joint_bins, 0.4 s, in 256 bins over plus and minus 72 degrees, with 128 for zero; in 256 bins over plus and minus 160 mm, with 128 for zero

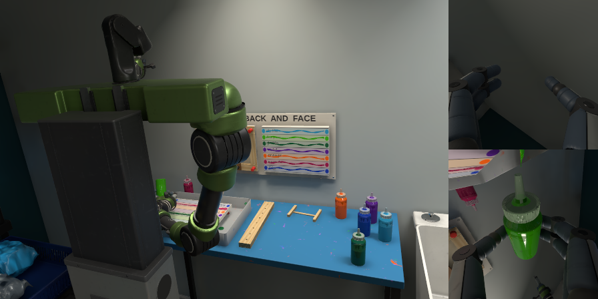R joints -61 21 68 -85 -58 5, 542 325 149, 74 68 0, -67 73 14, 40, tips 0 -28 144, 12 28 146, -12 29 146. L joints 20 62 101 0 -80 0, 758 467 774, 80 29 53, 50 18 -85, 65, tips 0 41 145, 12 -41 146, -12 -41 146. Torso joints 644. Base. Camera -678 -573 805, 87 39 -30, 38 -92 -10

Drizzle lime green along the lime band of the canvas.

138 108 154 134 137 119 50 128 129 128 128 127 128 128 128 128 128 128 128 128 128 128 134 128 128 128 128 128 128 128 128 128 128 128 128 128
